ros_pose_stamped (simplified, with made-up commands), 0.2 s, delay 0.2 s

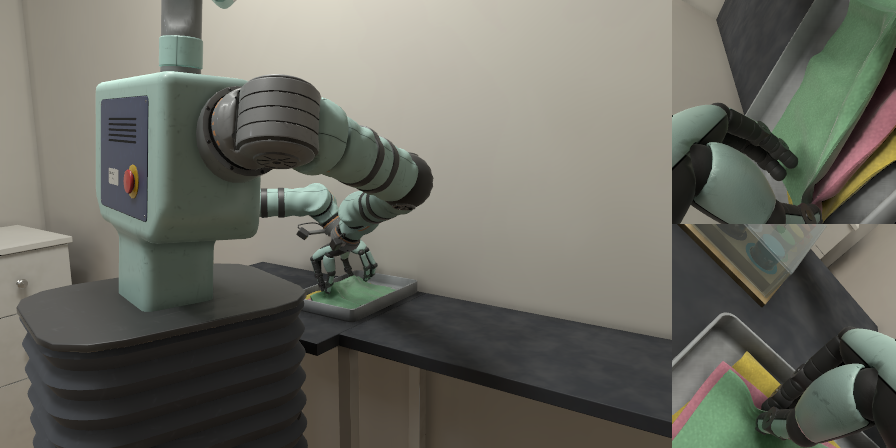R 400 183 38, 0 0 -100, -21 98 0, 0, tips 12 31 105, 15 40 105, 6 39 106. L 529 228 36, 20 5 -98, -33 95 -1, 31, tips 13 -18 104, 18 -61 105, 4 -61 105. Base. Camera -342 -931 429, 56 81 -18, 82 -57 -2
right_pose: {position: {x: 0.3996, y: 0.1826, z: 0.0381}, orientation: {x: 0.105, y: -0.994, z: 0.002, w: 0.001}}
right_gripper: {position: 0.0000}
right_thumb: {thumb_x: 0.0122, thumb_y: 0.0306, thumb_z: 0.1052}
right_index: {index_x: 0.0148, index_y: 0.0404, index_z: 0.1047}
right_middle: {middle_x: 0.0059, middle_y: 0.0390, middle_z: 0.1060}
left_pose: {position: {x: 0.5287, y: 0.2280, z: 0.0358}, orientation: {x: -0.165, y: 0.981, z: 0.010, w: 0.103}}
left_gripper: {position: 0.0305}
left_thumb: {thumb_x: 0.0127, thumb_y: -0.0176, thumb_z: 0.1044}
left_index: {index_x: 0.0175, index_y: -0.0610, index_z: 0.1055}
left_middle: {middle_x: 0.0037, middle_y: -0.0605, middle_z: 0.1052}
base: {forward: 0.0000, left: 0.0000, turn_left: 0.000}

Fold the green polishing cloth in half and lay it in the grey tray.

right_thumb: {thumb_x: 0.0146, thumb_y: 0.0513, thumb_z: 0.0971}
right_index: {index_x: 0.0160, index_y: 0.0298, index_z: 0.0999}
right_middle: {middle_x: 0.0041, middle_y: 0.0326, middle_z: 0.1024}
left_pose: {position: {x: 0.5289, y: 0.2279, z: 0.0320}, orientation: {x: -0.164, y: 0.981, z: 0.010, w: 0.103}}
left_gripper: {position: 0.0311}
left_thumb: {thumb_x: 0.0126, thumb_y: -0.0178, thumb_z: 0.1044}
left_index: {index_x: 0.0175, index_y: -0.0612, index_z: 0.1055}
left_middle: {middle_x: 0.0038, middle_y: -0.0606, middle_z: 0.1051}
